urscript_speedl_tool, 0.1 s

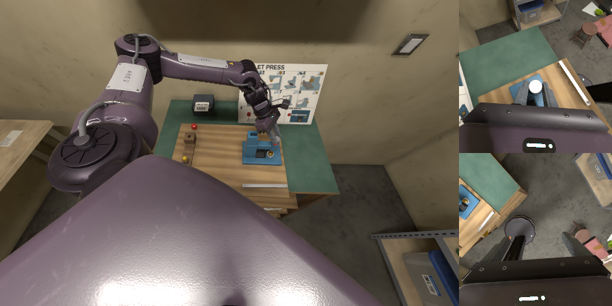R 460 262 17, 0 100 0, 77 0 -64, 110. L 194 518 376, 51 80 -32, -54 0 -84, 27. Base. Head 40 59. Camera 685, 0 86 51, 100 0 0

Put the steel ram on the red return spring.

speedl(in_tool([0.000, 0.000, 0.000, 0.00, 0.00, 0.00]), a=5) # right
rq_move(0) # right
speedl(in_tool([0.000, 0.000, 0.000, 0.00, 0.00, 0.00]), a=5) # left
rq_move(152) # left
set_base([0.000, 0.000, 0.00])
set_head([0.00, 0.00])
